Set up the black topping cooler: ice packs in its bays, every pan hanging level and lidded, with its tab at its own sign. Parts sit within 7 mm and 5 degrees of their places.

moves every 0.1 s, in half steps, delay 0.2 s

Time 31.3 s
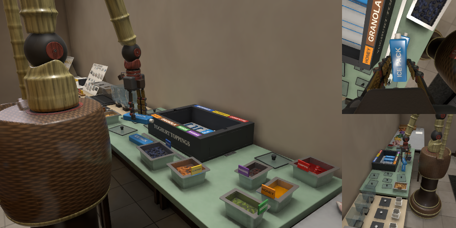C517 R459586536503600504445505417049e429422500

R590492562500438497500
R588494559502440499500
R589494558502440499500
R588494559502440499500
R586496558503440497500
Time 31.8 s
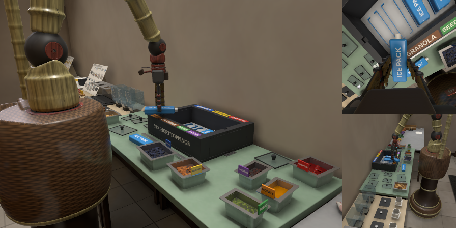C517 R486582555499600505505505400049e441427507

R574500550503448497500
R561508540500458497500
R542528527500470497500
R527550516502480499500
R512568505
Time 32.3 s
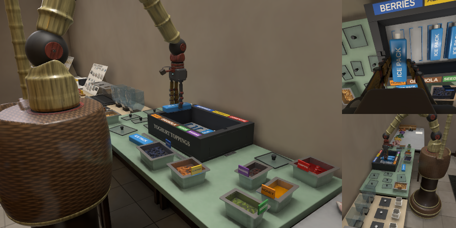C517 R507584569497600504551505414049e454438516

R502572499502498499500
R497564497
R496550495
R497532497
R499518496
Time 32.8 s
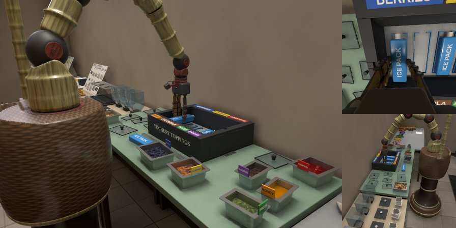C517 R509603571497600504556505417049e461451522

R499506496
hold
hold
hold
R500498497
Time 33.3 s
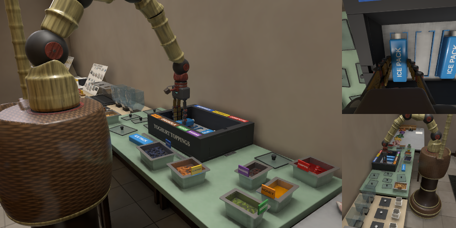C517 R509607571498600504556505417049e463455524

R503502497
R502508496
R502510496
R500508497
R500504497
hold
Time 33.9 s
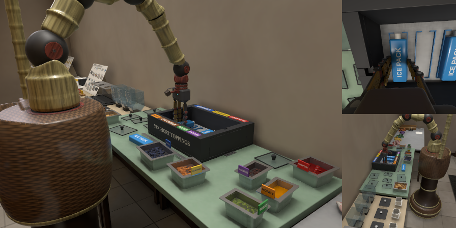C517 R510609571497600504556505417049e464456524

hold
R499496498
hold
R500496497500500500516
R500496497
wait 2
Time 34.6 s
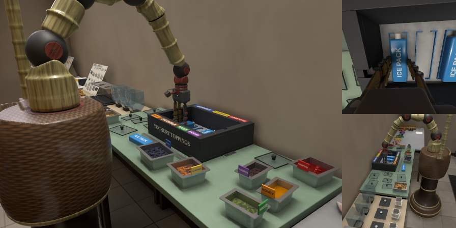C517 R510611571498600504556505417049e464457524

hold
hold
hold
hold
R499484498
R497466497
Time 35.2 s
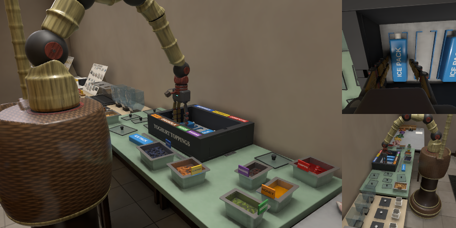C517 R510611571498600504556505417065e464457524

R500440497
R499420496
R491412489500506500500
R481418484500516500500
R464440470498532501500
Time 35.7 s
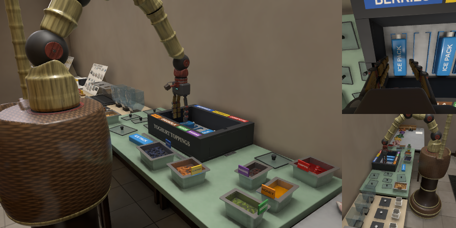C517 R510602571498600504556505417065e461450521

R447464456498546501500
R429484442498560501500
R417494434496570501500
R412498431496576501500
R410498429497578503500
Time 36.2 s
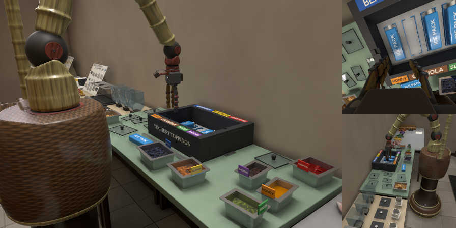C517 R500586563499600505530505405065e450435513

R412498428497578503500
R413504429497576503500
R421520436497568503500
R432538445498560504500
R448558458498548504500
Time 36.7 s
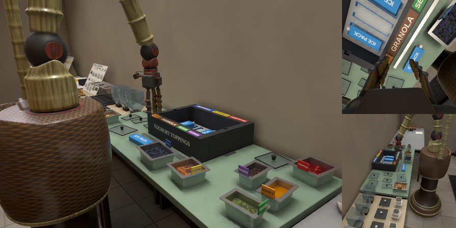C517 R474587543501600502454502411065e438426504

R463572469498534501500
R477568480498518501500
R488552489500508500500
R496532495
R497518497
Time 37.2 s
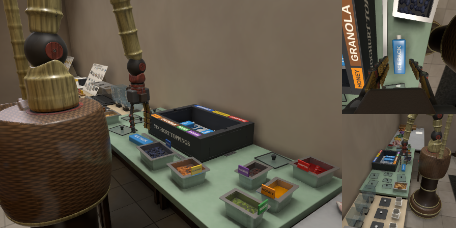C517 R461603533500600500423500436065e440434509

R500506497
hold
hold
hold
R496506498
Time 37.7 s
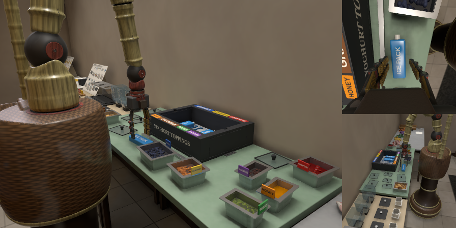C517 R461608532500600500423500437065e442438512

R494514500
R496520498
R500522500
R500520497
R500514497
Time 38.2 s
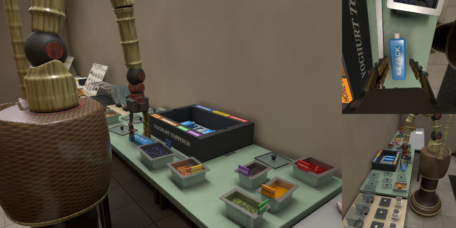C517 R460612533500600500423500437065e443441514

R499506496
hold
hold
hold
R499498498500500500471
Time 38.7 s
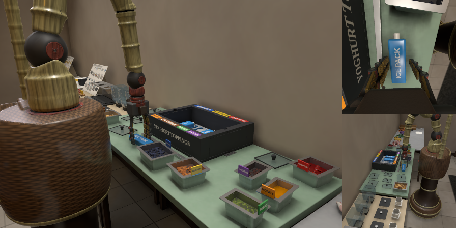C517 R460615533500600500423500437065e445444516

hold
hold
hold
R500496497
hold
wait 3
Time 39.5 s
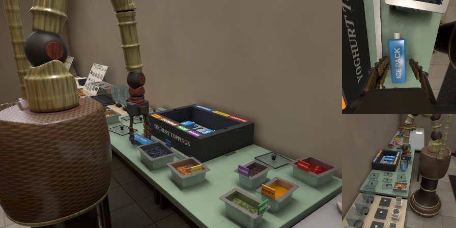C517 R460615533500600500423500437065e445444516

hold
hold
hold
hold
hold
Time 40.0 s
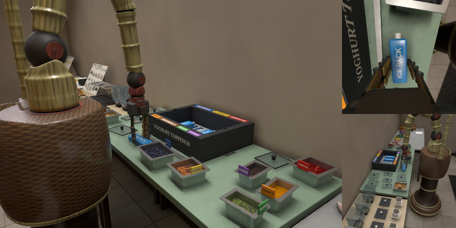C517 R460615533500600500423500437049e445444516

hold
hold
R500484497
R500468497
R500442500
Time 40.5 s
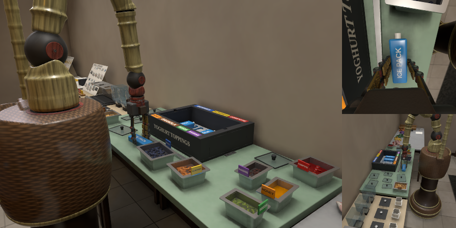C517 R460615533500600500423500437049e445444516

R502418499
R508404501500494500500
R520402504500486500500
R542412512500470500500
R565430521498456501500
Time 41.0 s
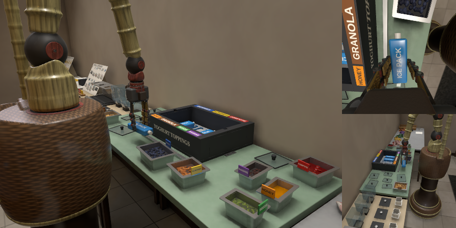C517 R462597533501600501425501434049e438431507

R588456530498440501500
R604478535500430500500
R608490534502426499500
R608494534500424497500
R607494532502424496500
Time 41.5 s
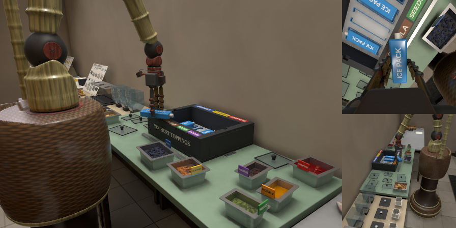C517 R483584541499600500467500406049e440426503

R604494532502424496500
R596498529502430499500
R586506527502438499500
R568528521502452496500
R549550514502466496500
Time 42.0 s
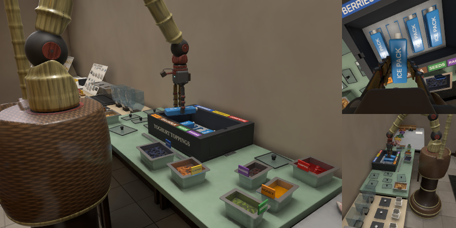C517 R509584549499600500529500404049e455434508

R525568508502480499500
R511574504502490499500
R503568500
R497552497
R497532497
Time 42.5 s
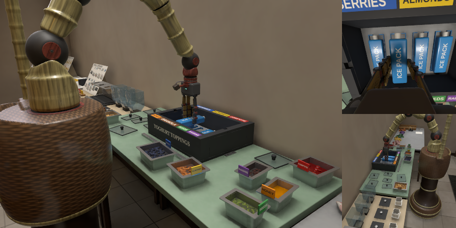C517 R521601554499600500556501417049e467449514

R497518497
hold
hold
hold
hold
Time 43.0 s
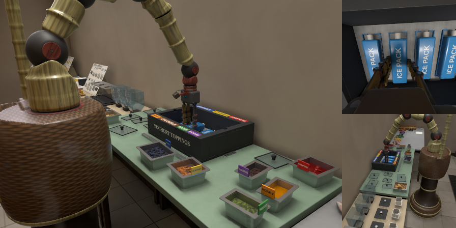C517 R521609554500600501555501417049e470455516

R500500497
R502504496
R500508497
R500510497
R500510497
R500506497
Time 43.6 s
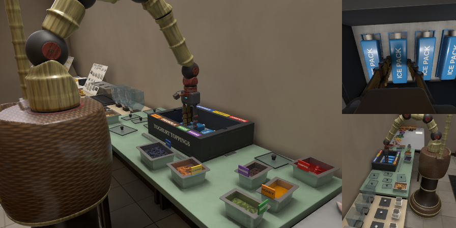C517 R521610553500600501555501417049e470456516

hold
R499498498
hold
hold
R497498497500500500510
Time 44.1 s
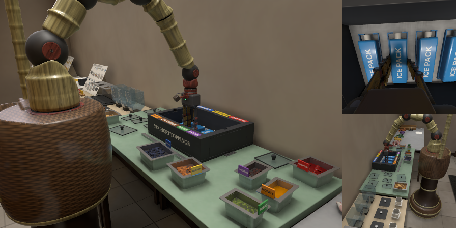C517 R521612553500600500555500417049e471458517

R497498497500500500509
hold
R500498497
hold
hold
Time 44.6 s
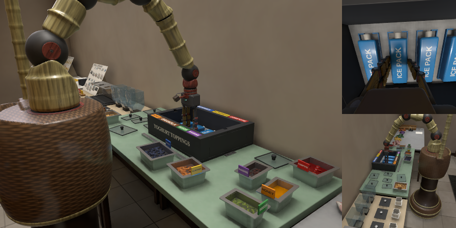C517 R521613553500600500555500417058e471458517

R499490498
R497480497
R500472497
R500470497
R500476497
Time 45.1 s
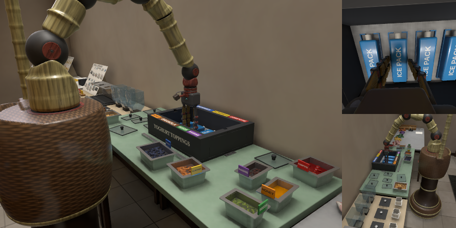C517 R521610553500600500555500417058e470457517

hold
R499496498
hold
hold
R499484496500500500475
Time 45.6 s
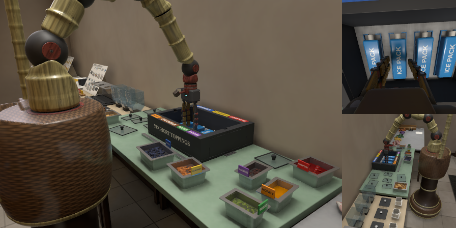C517 R521607554500600500555500417058e469454516

R496466493502504499500
R487440485503514500500
R477420473503528503500
R465418459503546503500
R454432447503562503500
